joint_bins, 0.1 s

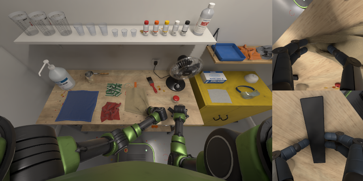R joints 18 -10 92 -24 -48 -142, 423 -366 904, 0 0 -100, -71 71 0, 32, tips 0 -27 129, 12 22 131, -12 23 131. L joints -57 17 63 -40 -86 -71, 406 -137 918, 6 -6 -100, 70 71 0, 48, tips 0 33 145, 12 -32 146, -12 -33 146. Torso joints 845. Base. Head 0 58. Camera 102 -2 1836, 53 0 -85, 0 -100 0

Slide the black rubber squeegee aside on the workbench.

128 128 128 128 128 128 35 128 128 128 128 128 128 128 128 128 127 129 127 128 128 129 111 128 128 128 128 127 128 128 128 128 128 128 128 128 128 128
